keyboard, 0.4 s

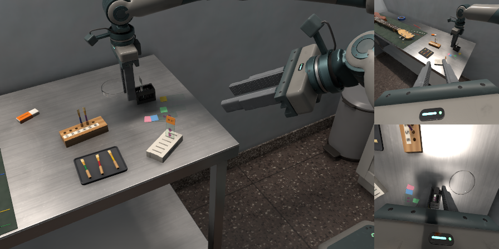R -182 639 927, 0 100 0, -38 0 93, 32. L 82 427 598, -74 54 41, 39 -16 91, 38. Camera 678, -1 64 77, 100 2 0

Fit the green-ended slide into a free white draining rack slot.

R> d1 r26
